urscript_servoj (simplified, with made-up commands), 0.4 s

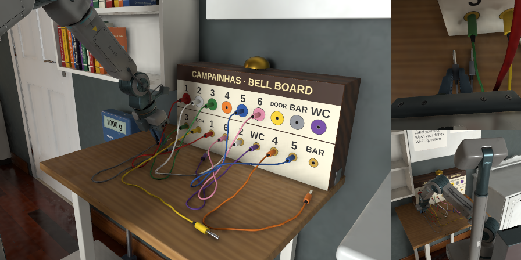R joints -39 55 -18 88 23 15 -1, 664 289 31, 43 9 -90, 20 -98 -1, 12. Torso joints 576. Camera 160 -542 394, 58 75 -32, 79 -61 1
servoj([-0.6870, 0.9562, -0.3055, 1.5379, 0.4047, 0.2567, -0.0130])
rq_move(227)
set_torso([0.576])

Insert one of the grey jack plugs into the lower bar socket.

servoj([-0.7288, 0.7960, -0.3791, 1.5605, 0.3580, 0.4044, 0.0122])
rq_move(255)
